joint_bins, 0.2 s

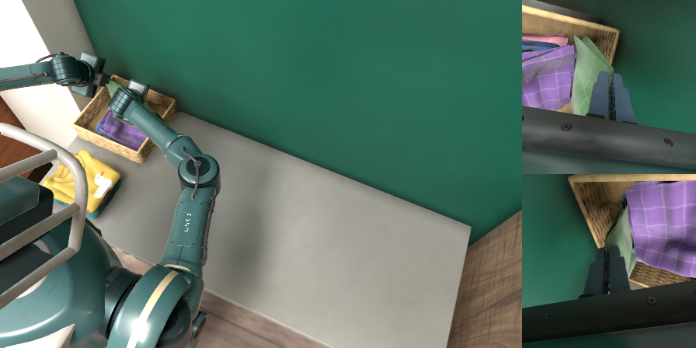R joints 82 -12 -94 56 -126 55 167, 592 189 910, 57 30 -76, -81 4 -59, 4. L joints 96 54 -105 98 58 -59 -34, 600 303 941, 60 10 -80, 80 -2 60, 4. Torso joints 372. Base. Camera -15 -396 1911, 46 15 -88, 39 -92 5

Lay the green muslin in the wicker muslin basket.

128 126 130 130 139 140 123 13 129 133 129 134 144 121 119 13 128 128 128 128
